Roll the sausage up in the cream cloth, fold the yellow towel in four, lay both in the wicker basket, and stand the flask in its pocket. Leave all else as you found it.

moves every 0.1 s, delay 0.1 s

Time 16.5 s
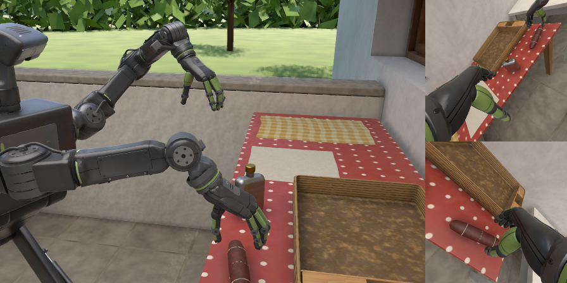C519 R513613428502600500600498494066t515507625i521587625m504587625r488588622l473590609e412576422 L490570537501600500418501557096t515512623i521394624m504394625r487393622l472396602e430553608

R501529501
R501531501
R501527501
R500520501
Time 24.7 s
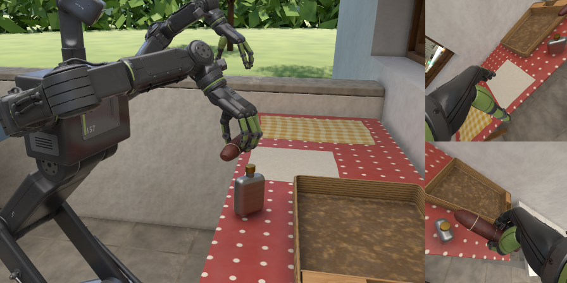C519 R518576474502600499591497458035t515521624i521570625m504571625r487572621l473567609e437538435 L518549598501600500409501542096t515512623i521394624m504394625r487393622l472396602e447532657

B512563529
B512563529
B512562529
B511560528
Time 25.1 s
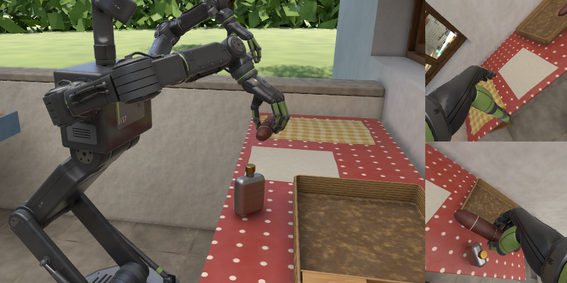C519 R540576508502600499594497466035t515521624i521570625m504571625r487572621l473567609e462538461 L528549631501600500406501534096t515512623i521394624m504394625r487393622l472396602e452532684

B511557527
B510554526
B510551524
B509547522
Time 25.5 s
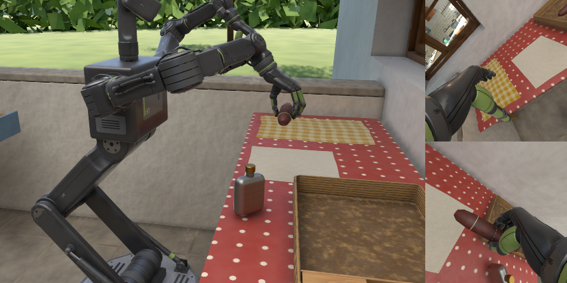C519 R556576541503600499596497474035t515521624i521570625m504571625r487572621l473567609e483538487 L535549663501600500404501526096t515512623i521394624m504394625r487393622l472396602e455532709

B508543520
B507538518
B507532515
R498498498501500500500 B506526512
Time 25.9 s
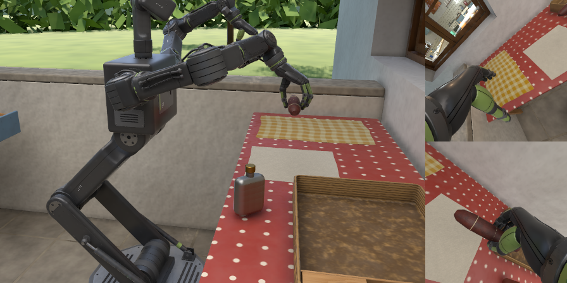C519 R567576566503600499598497480035t515521624i521570625m504571625r487572621l473567609e497538508 L539549687501600500402501520096t515512623i521394624m504394625r487393622l472396602e456532728

B504520509
B503514506
B501507504
Ri501492499m500496499r500498499l499500500
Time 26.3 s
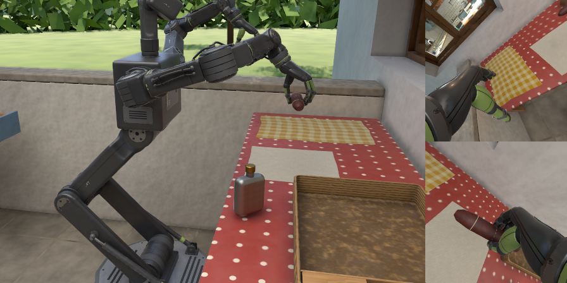C519 R572576579502600500598498483035t515521624i521570625m504571625r487572621l473567609e503539518 L540549698501600500402501517096t515512623i521394624m504394625r487393622l472396602e456532737

hold
hold
hold
hold
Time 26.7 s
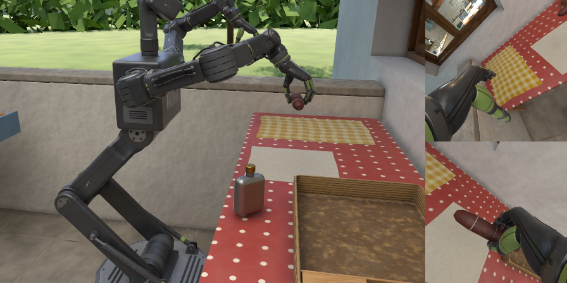C519 R572576579503600500598497483035t515521624i522570626m504571625r487572621l472568609e504538519 L539549698501600500401501517096t515512623i521394624m504394625r487393622l472396602e455532737

hold
hold
hold
hold
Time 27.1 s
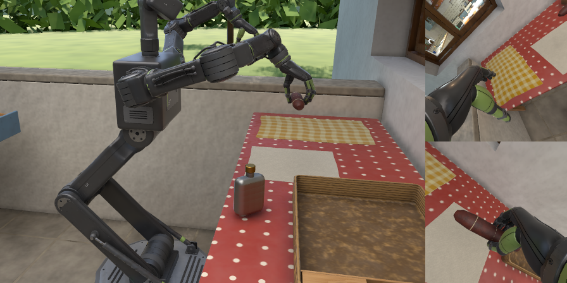C519 R572576580502600500599498483035t515521624i522570626m504571625r487572621l472568609e504538520 L540549699501600500401501517096t515512623i521394624m504394625r487393622l472396602e455532737

L499500500
L501502503498499500500
L503505506496497500500
L506510509495496500500
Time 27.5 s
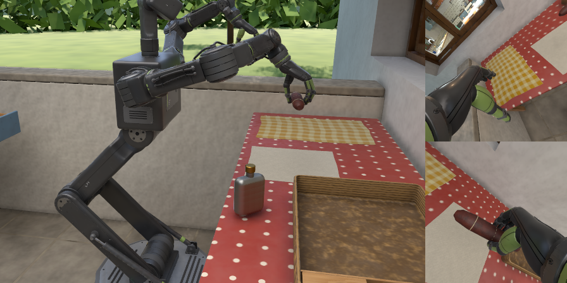C519 R572576579502600500598498483035t515521624i522570626m504571625r487572621l472568609e504538520 L540550699501600499401501517096t515512623i521394624m504394625r487393622l472396602e456533738

L508514511494496500500e506521508
L511518511492495500500e509526509
L514523509491494501500e512530509
L518527506491495502500e517530507
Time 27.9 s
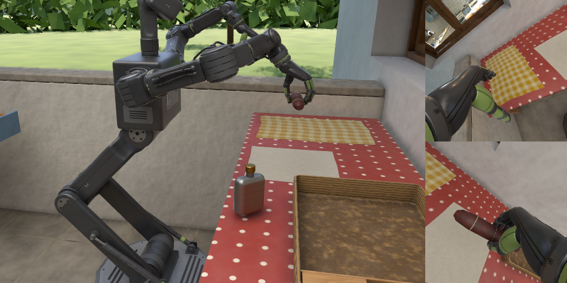C519 R572576579502600500599498483035t515521624i522570626m504571625r487572621l472568609e504538520 L544556704501599489401502510096t515512623i521394624m504394625r487393622l472396602e458541741

L521531501492496502500e521531505
L524533494492497503500e527532503
L527533486493498503500e531532501
L529533478494499503500e535530496
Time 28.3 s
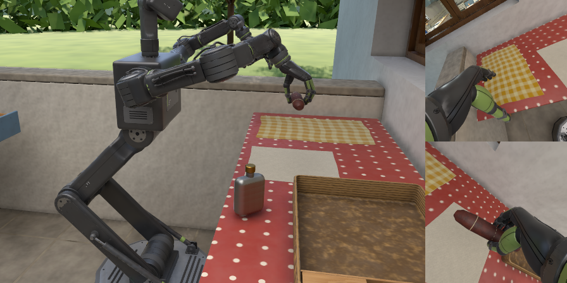C519 R572576579502600500599498483035t515521624i522570626m504571625r487572621l472568609e504539520 L553569704498597476400498504096t515512623i521394624m504394625r487393622l472396602e467555743

Rt500516497i499492498l501499500e500499501 L530532470496501503500e538525493
L530529464499502503500e542519490
L530523457501503501500e544513485
L528520453503504501500e544508482
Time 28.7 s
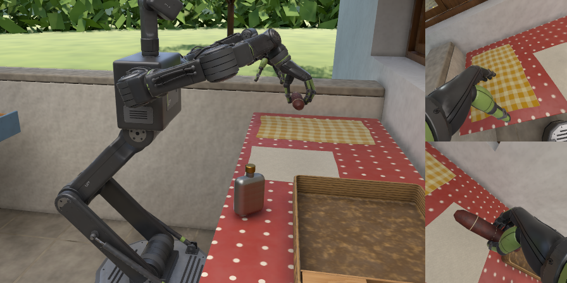C519 R572576579502600500599498483035t515521624i521570626m504571625r487572621l473568609e504538519 L566583692493595470400494505096t515512623i521394624m504394625r487393622l472396602e483566740

L525515454506504500500e540500481
L522510455508504498500e538495479
R498498500 L519506458509504497500e535492478
L516503461509504497500e532489478
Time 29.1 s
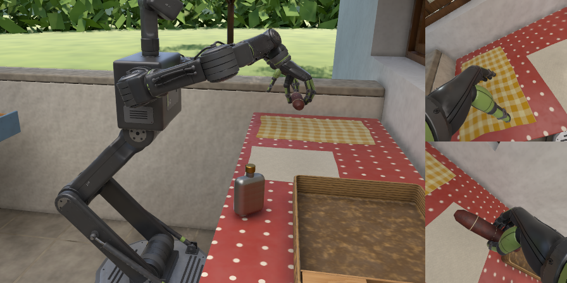C519 R572576579502600500598498483035t515521624i521570625m504571625r487572621l473568609e504538519 L578591673491597478401493510096t515512623i521394624m504394625r487393622l472396602e501567731

Re500498501 L513500466509504496500e526486479
L511499471509503495500e521486481
L509498477508502495500e517488483
L507496482506502496500e513489486
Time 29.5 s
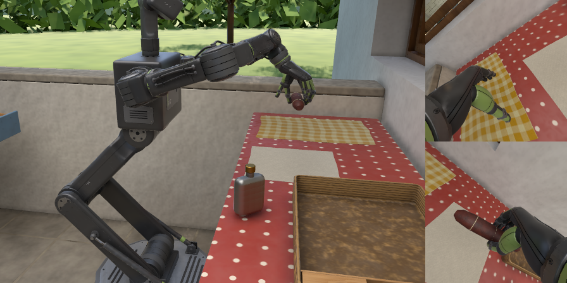C519 R572576579502600500598498483035t515521624i521570625m504571625r487572621l473568609e504538520 L585592658495600492401496515096t515512623i521394624m504394625r487393622l472396602e513561722

Rl499500500 L504496487505502497500e509490489
L502496492504501498500e506492492
hold
hold
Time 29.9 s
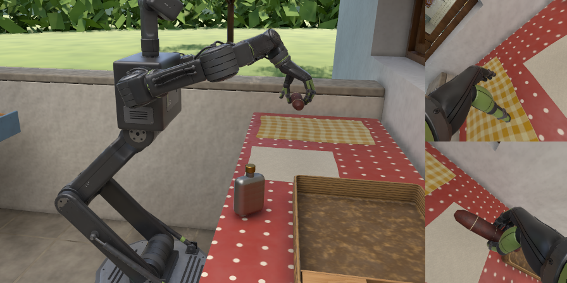C519 R572576579502600500599498483035t515521624i521570625m504571625r487572621l472568609e503538520 L587591653499600500401499517096t515512623i521394624m504394625r487393622l472396602e517557717

L499499499
hold
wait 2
L498498499
L497497499
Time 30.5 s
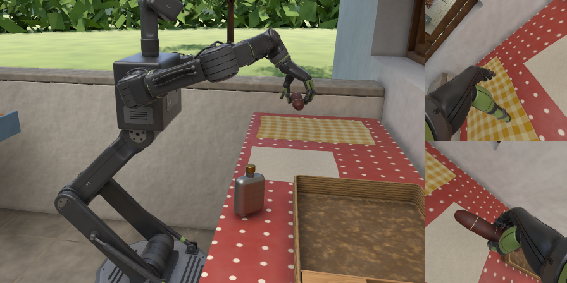C519 R572576580502600500599498483035t515521624i521570625m504571625r487572621l472568609e503538520 L588591653499600500401499517096t515512623i521394624m504394625r487393622l472396602e517557717

hold
hold
hold
R500512501
R500527503500501500500
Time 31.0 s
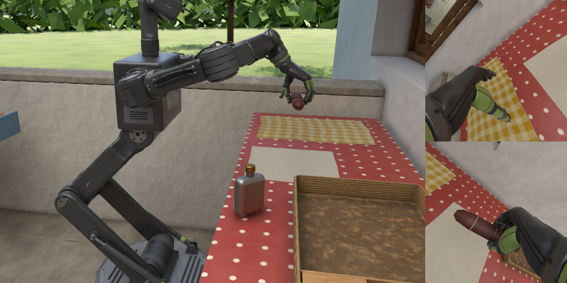C519 R572576580502600500599498483035t515521624i521570625m504571625r487572621l472568609e503538520 L587590653499600500401499517096t515512623i521394624m504394625r487393622l472396602e517557717

R501540505500502500500
R501545506
R501548506500502500500
R501548506500502500500
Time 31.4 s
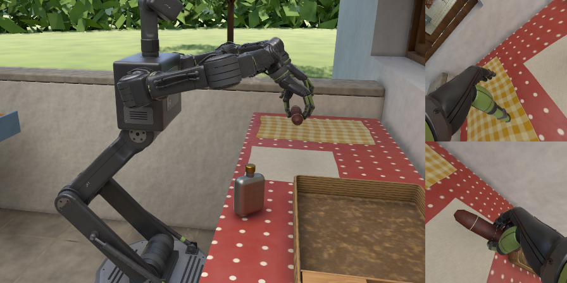C519 R573592582502600500598498481035t515521624i521570625m504571625r487572621l472568609e506545520 L587591653499600500401499517096t515512623i521394624m504394625r487393622l472396602e517557717

R501548506500502499500
R501547506500502499500
R501545506500502500500
R501542504
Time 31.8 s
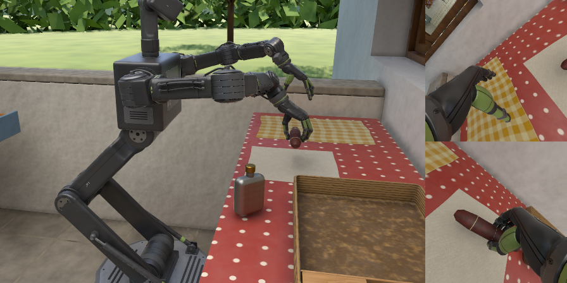C519 R574613585502600500597497478035t515521624i521570625m504571625r487572621l472568609e510556524 L587591653499600500401499517096t515512623i521394624m504394625r487393622l472396602e517557717

R500533503
R499524501500501499500
R499518500
R498516499
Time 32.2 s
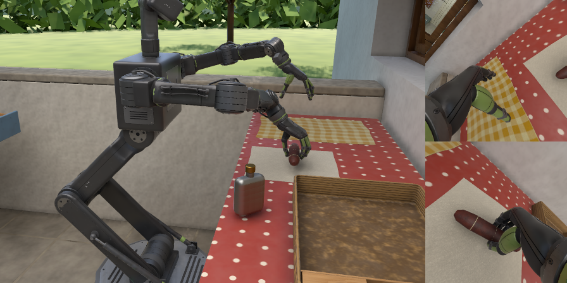C519 R575629586502600499597498476035t515521624i521570625m504571625r487572621l472568609e512564527 L587591653499600500401499517096t515512623i521394624m504394625r487393622l472396602e517557717

R499509499
Rt499516497i500491498l501499500
hold
hold
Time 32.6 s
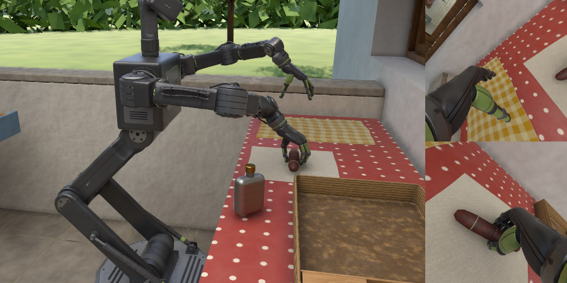C519 R575633586503600499597497476035t515521624i521570625m504571625r487572621l473568609e512566527 L587590653500600500401500517096t515512623i521394624m504394625r487393622l472396602e517557717

Rt500508498i500496499m500498499r500499500l499500500 L499498498t500489501i500511501m500512500r500512500l500509504
R498498499t501500500i499500500m500500501r500500501 L499496499
Rt500498500i500502500m500502500r500502500l500503500 L499496499t500487501i500513501m500512500r500512500l500507504
Rt500496500i500504500m500504500r500504500l500505500 Lt500488500i500511500m500512500r500512500l501507503
Rt499491500i500511500m500510499r500511500l500516500 Lt500488500i500511500m500512500r500512500l501512503
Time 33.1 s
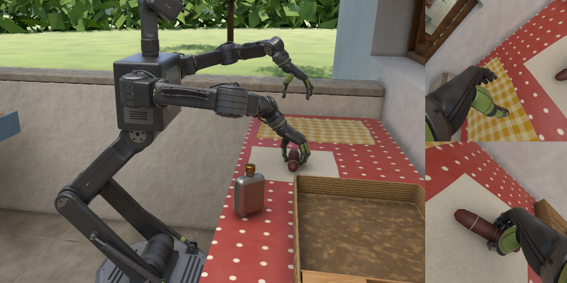C519 R575633586503600500597497476038t516519625i521572626m504572626r487573621l472568609e512566527 L587590652499600500401499517080t515501624i521406626m504406625r488405622l472404606e517557717

R499497499t499487500i500515500m500513500r500511500l501514501 L500500498t500497500i500498500m500502500r500505500l501509502
R499493499t500492500i500511500m500510500l500513500 L508504493t500488500i500505500m500503500r500505500l500506501
R500488500i500504500m500504500r500504500 L517509487t500496500i500504500m500504500l500502500
R500482500t500501500 L526514480t500497500i500502500m500505500
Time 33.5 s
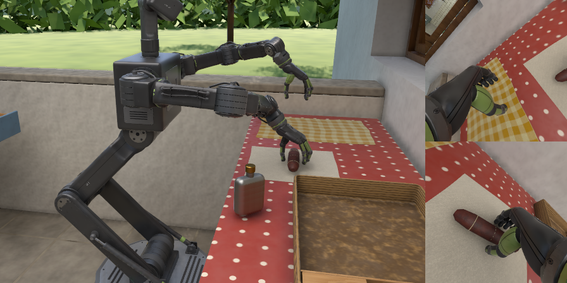C519 R575632586503600500597497476063t515507625i521585626m504585626r487584621l473585610e512566527 L589591651499600500401499517064t515491625i521412626m504413625r488415622l473415609e518557715

R500478499l500501500 L532518476500500499500t500500499i500499500m500501500l500501500
R500477498 L534520473t501484498i500508499m500504499
R500478497 L534520473t500501500i500503500m500501500
R503479492 L530521471e520507460
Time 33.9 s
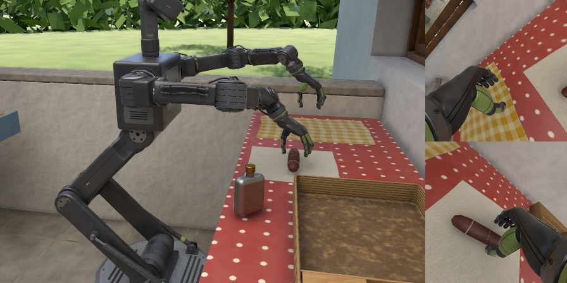C519 R575624586503600500597497476062t515508625i521585626m504585625r487586621l472588609e512561526 L602598642499600500401499517051t515484624i521417626m504418625r488418622l473416609e527560703

R508482485500499500500 L523522469e517507461
R516489473 L513520469
R523496462500499501500 L503518471500501498500t500501500
R526502457500498501500 L497517473
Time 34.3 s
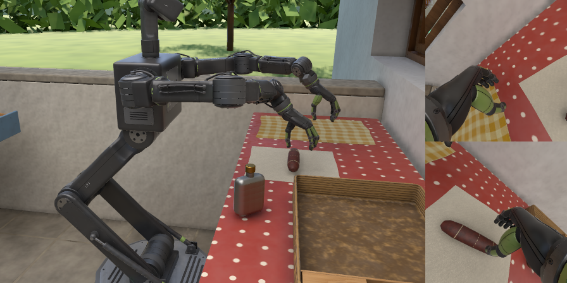C519 R579617580503600499597497477062t515508625i521585626m504585625r487586621l472588609e510558523 L612608629499600500401499517054t515487624i521419626m504419625r488418622l473416609e534563688

R526503458 L495516474500501498500
R525503459500498500500 L494516474
R524503461 L494515475
R520502468500499499500 L495512480499501499500
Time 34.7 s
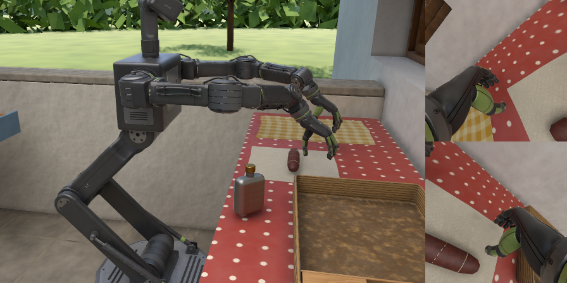C519 R591619562501600499598499479062t515508625i521585626m504585625r487586621l472588609e507560517 L611616618501600500402501519054t515487624i521419626m504419625r488418622l473416609e535567681

R514501476 L496509486
R507500487 L497504493
hold
hold
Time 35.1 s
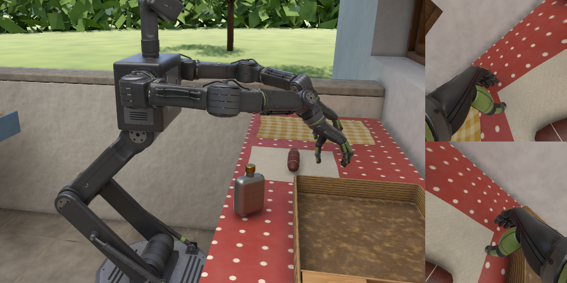C519 R598620551502600500598498480062t515508625i521585626m504585625r487586621l472588609e507562516 L610620611502600499402502519054t515487624i521419626m504419625r488418622l473416609e536570677

hold
L499499500
hold
R499499501
R499499502 L499499501
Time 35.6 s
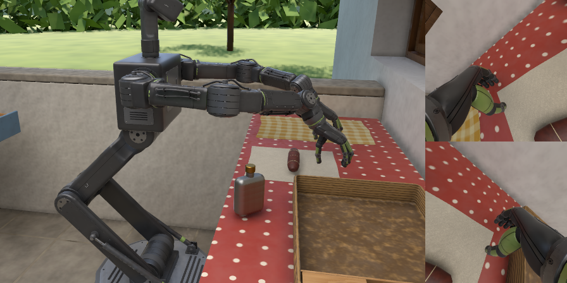C519 R598620551502600500598498480062t515508625i521585626m504585625r487586621l472588609e507562516 L610620611502600499402502519054t515487624i521419626m504419625r488418622l473416609e536570677

hold
hold
hold
R499510500t500504500i500496500m500496500r500496500l500496500 L499511501e501503496
R499522500 L499522501
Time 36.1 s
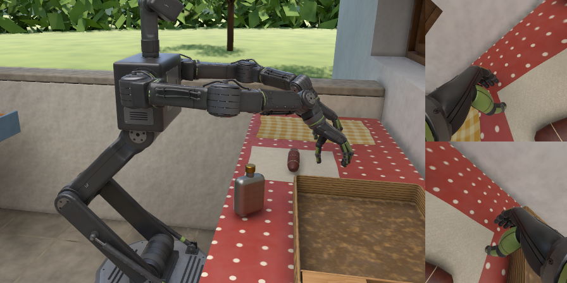C519 R598620551502600499598498480062t515508625i521585626m504585625r487586621l472588609e507562516 L610621611502600499402502519054t515487624i521419626m504419625r488418622l473416609e536570677

R499526501t500499500i500501500m500499500 L499526500
R499524501t500505500i500498500m500498500 L499523500
R499517500500499500500t500499500i500500499m500499500 L499517500
R498513500t500507499i500496499m500497499 L498513501
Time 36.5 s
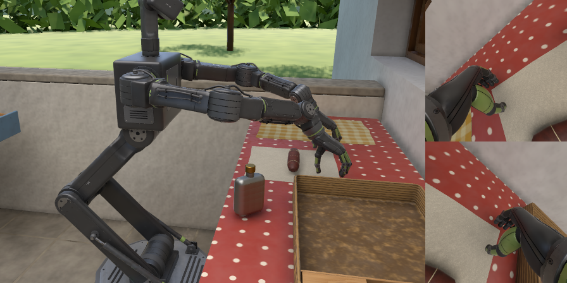C519 R598630551502600500598498480057t515511625i521583626m504582625r487582621l472584609e508567517 L610631611502600499402502519054t515487624i521419626m504419625r488418622l473416609e536574676

R498512501t500500499i500499500m500500499 L498511501
R499511501m500501500 L499511501
R499506500t500497500 L499507500
hold
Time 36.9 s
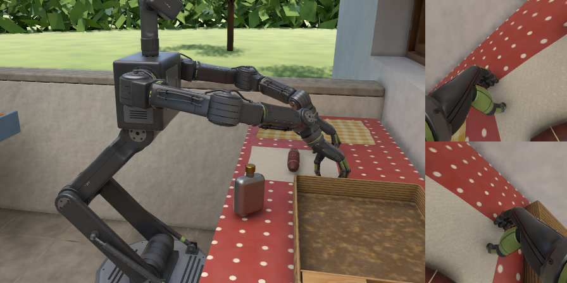C519 R598635552502600500598498481052t515514624i521581625m504581625r487582621l472584609e508569518 L610635611502600499402503519055t515488624i521419626m504419625r488418622l473416609e535577675

hold
Rt500503501i500495500m500495500r500495500l500495500 Lt501495500i500505499m500505500r500505500l500505500
Rt500504501
Ri500495500m500495500r500495500 Li500505500m500505500r500505500
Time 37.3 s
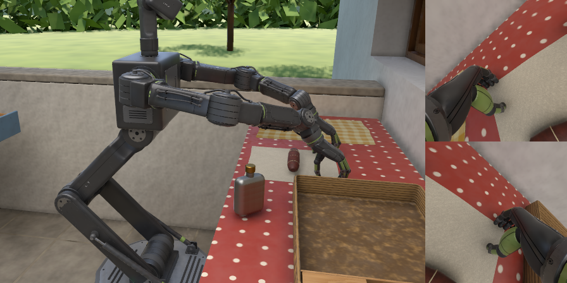C519 R598635552502600500598498481051t515514624i521580626m504581625r487581621l472583609e508570519 L610635611502600499402502520053t514488624i521419626m504420625r488419622l473417609e535577675

Rt501504500i500495500m500495500r500495500l500495500 Li500504500m500505500r500505500l500505500
Rt501504500i500495500m500495500r500495500 Lt501495500i500504500m500505500r500505500l500505500
Ri500495500m500495500r500495500l500495500 Li500505500m500505500r500505500l500505500
Rt501500500i500494500m500495500r500495500l500495500 Lt501500500i500505500m500505500r500505500l500505500
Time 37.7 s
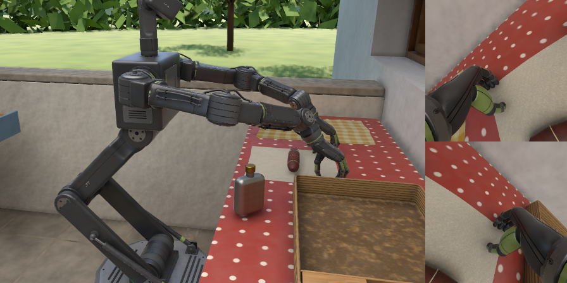C519 R598635552501600500598499481043t514516624i521573626m504574625r487574621l472576609e508570519 L609635611502600499402502520046t514487624i521426625m504427625r488426622l473424609e535577675

Ri500494500m500495500r500495500l500495500 Li500504500m500505500r500505500l500505500
Ri500494500m500495500r500495500l500495500 Li500505500m500505500r500505500l500505500
Ri500494500m500495500r500495500l500495500 Li500505500m500505500r500505500l500505500
Ri500494500m500495500r500495500l500495500 Lm500505500r500505500l500505500
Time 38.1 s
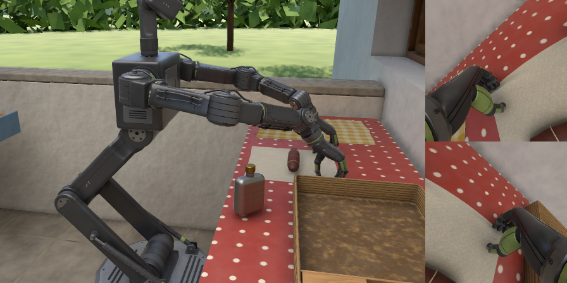C519 R598635552502600500598498481039t514514624i521568626m504568625r487568621l472570609e508570519 L610635611502600499402502520041t514488624i521431625m504433625r488432622l472430609e535577675

Ri500493499m500495500r500495500l500495500 Li500505500m500505500r500505500l500505500
Ri500493499m500495500r500495500l500494500 Li500505500m500505500r500505500l500505500
Ri500494500m500495500r500495500l500494500 Lm500505500r500505500l500505500
Ri500496500m500495500r500495500l500494500 Li500505500m500505500r500505500l500505500
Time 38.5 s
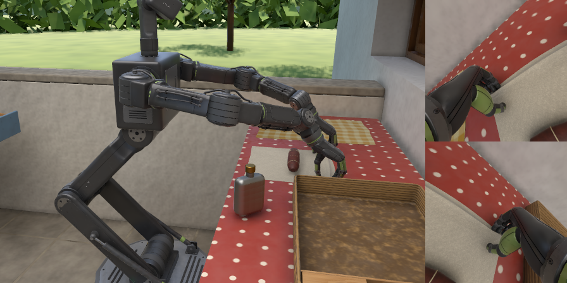C519 R598635552502600500598498481031t514515624i521560625m504561625r487562622l472564609e508570519 L610635611502600499402502520035t514488624i521437625m504439625r488438622l472436609e535577675

Ri500495500m500495500r500495500l500494500 Li500505500m500505500r500506500l500505500
Ri500494500m500495500r500495500l500494500 Lm500505500r500506500l500505500
Rm500495500r500495500l500494500 Li500505500m500504500r500506500l500505500
Ri500494500m500495500r500495500l500494500 Li500504500m500504500r500506500l500506500
